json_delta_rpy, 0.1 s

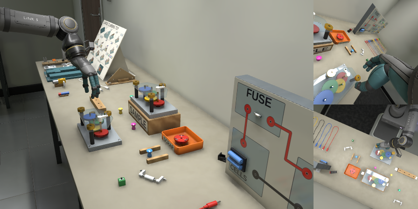R 490 18 978, 0 0 -100, 24 -97 0, 44, tips 12 11 104, 18 68 106, 4 68 105. Base. Camera 315 -887 1321, 38 84 -40, 91 -41 -1

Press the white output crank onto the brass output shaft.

{"arm": {"position": {"x": -6.2, "y": 4.2, "z": 2.1}, "rotation": {"roll": 0.2, "pitch": 0.1, "yaw": 3.1}, "grip": 0.56}}
